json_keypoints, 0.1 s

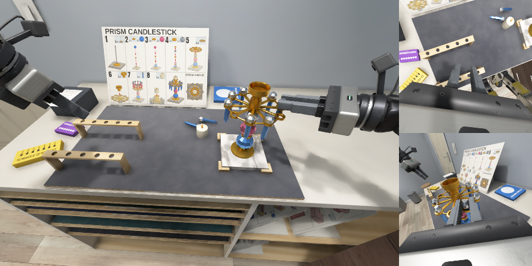R 454 -174 201, 50 84 -20, 86 -51 0, 18. L 407 296 191, 36 -22 -91, -52 -85 0, 24. Base. Head 3 44. Camera 122 5 411, 72 4 -69, 6 -100 0
{"right": {"points": [394.4, -275.0, 225.0, 437.6, -164.1, 200.8, 470.2, -183.2, 200.9]}, "left": {"points": [363.7, 322.8, 299.5, 395.8, 277.6, 190.9, 418.7, 314.8, 191.0]}, "base": [0.0, 0.0, 0.000], "head": [0.058, 0.766]}

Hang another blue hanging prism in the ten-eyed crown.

{"right": {"points": [395.3, -275.5, 222.8, 431.1, -160.5, 198.6, 476.8, -186.8, 198.7]}, "left": {"points": [363.5, 323.1, 299.6, 395.7, 277.8, 191.0, 418.6, 315.1, 191.1]}}
